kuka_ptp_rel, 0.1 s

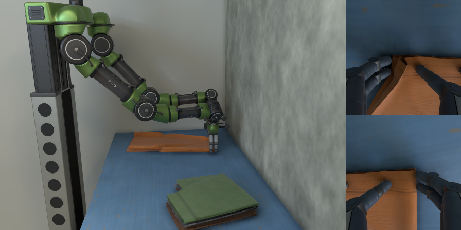R joints -21 39 50 42 -74 105, 653 79 823, 1 7 -100, -1 -100 -7, 42, tips 0 -30 145, 12 29 146, -12 29 146. L joints 9 33 60 44 -99 85, 655 226 822, 0 -7 -100, -2 -100 7, 42, tips 0 30 146, 12 -29 147, -12 -29 147. Torso joints 613. Base. Camera 528 -1546 1408, -5 97 -24, 100 4 -3

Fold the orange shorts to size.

R: PTP_REL {A1 0.01, A2 -0.09, A3 0.10, A4 0.00, A5 -0.01, A6 0.00}
R: GRIP(41.7)
L: PTP_REL {A1 -0.01, A2 0.03, A3 -0.27, A4 -0.02, A5 0.18, A6 -0.16}
